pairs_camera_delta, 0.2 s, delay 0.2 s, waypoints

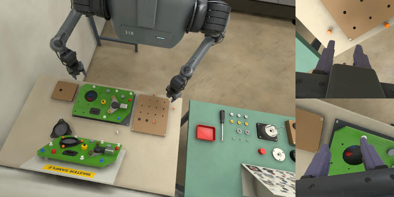R -464 -156 1105, -5 40 91, 94 -28 18, 58. L 158 -4 1097, -6 40 91, -58 -76 30, 39. Base. Camera 1135, 5 -40 -92

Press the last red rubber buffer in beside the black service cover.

R: position x=+1 y=+1 z=+0 rotation rx=+0.1 ry=+0.3 rz=+0.2 | L: position x=+1 y=+1 z=+0 rotation rx=-0.2 ry=-0.1 rz=+0.1 | base forward=+24 left=-114 turn_left=+0.2
